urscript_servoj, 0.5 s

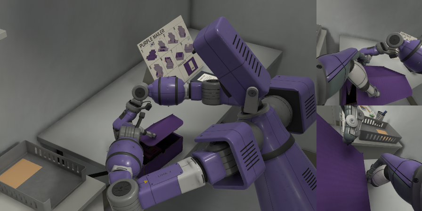R joints 104 7 -75 45 93 -64 -27, 624 42 55, -21 0 -98, 48 87 -11, 0, tips 14 47 122, 22 53 126, 4 50 125, -12 51 122. L joints 92 63 -68 120 70 -36 82, 508 70 181, -7 -82 -57, -99 -1 14, 87, tips 15 4 124, 21 -98 125, 4 -97 125, -13 -98 122. Torso joints 375. Base. Camera -507 1188 1273, 54 -64 -54, -77 -64 0
servoj([1.8235, 0.1227, -1.3176, 0.7801, 1.6232, -1.1106, -0.4690]) # right
rq_move(255) # right
set_thumb([0.014, 0.047, 0.122]) # right
set_index([0.022, 0.053, 0.126]) # right
set_middle([0.004, 0.050, 0.125]) # right
set_ring([-0.012, 0.051, 0.122]) # right
servoj([1.6039, 1.0911, -1.1922, 2.0997, 1.2288, -0.6274, 1.4339]) # left
rq_move(24) # left
set_thumb([0.015, 0.004, 0.124]) # left
set_index([0.021, -0.098, 0.125]) # left
set_middle([0.004, -0.097, 0.125]) # left
set_ring([-0.013, -0.098, 0.122]) # left
set_torso([0.375])
set_base([0.000, 0.000, 0.0000])

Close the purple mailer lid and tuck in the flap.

set_thumb([0.014, 0.044, 0.123]) # right
set_index([0.021, 0.050, 0.125]) # right
set_middle([0.004, 0.050, 0.124]) # right
set_ring([-0.012, 0.052, 0.122]) # right
servoj([1.5541, 1.1065, -1.1908, 2.1298, 1.1263, -0.5760, 1.4685]) # left
rq_move(46) # left
set_thumb([0.015, -0.002, 0.124]) # left
set_index([0.021, -0.094, 0.126]) # left
set_middle([0.004, -0.095, 0.125]) # left
set_ring([-0.013, -0.094, 0.122]) # left
